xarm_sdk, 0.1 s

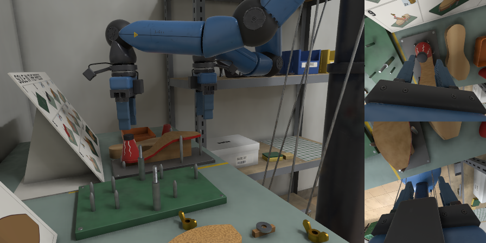R 325 -118 945, 0 0 -100, 0 -100 0, 59. L 558 -67 944, 0 0 -100, -31 -95 0, 47. Base. Camera 561 589 1083, -22 -95 -21, -97 23 -3
right.set_servo_cartesian([325.3, -118.0, 945.0, 179.8, -0.1, 0.0])
right.set_gripper_position(534)
left.set_servo_cartesian([557.8, -67.4, 944.1, -180.0, -0.1, -17.8])
left.set_gripper_position(421)
base.move(0.0, 0.0, 0.0)

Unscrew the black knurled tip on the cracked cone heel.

right.set_servo_cartesian([325.2, -118.0, 945.0, 179.8, -0.1, 0.0])
left.set_servo_cartesian([558.6, -64.6, 939.8, -180.0, -0.1, -17.5])
